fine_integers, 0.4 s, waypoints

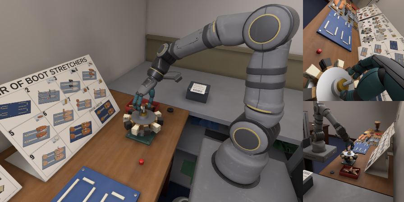R 415 -43 136, 1 1 -100, 47 88 1, 35, tips 12 16 104, 20 63 106, 6 63 105. Base. Camera 209 430 486, 30 -80 -53, -92 -38 6
41464,-4279,13613,7541,30400,198,3456,1241,1582,10433,1957,6278,10569,553,6319,10524,0,0,0

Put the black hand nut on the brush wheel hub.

39591,-11009,17392,6521,30690,147,4255,1249,1125,10432,1956,6675,10566,518,6704,10522,-8,3,2
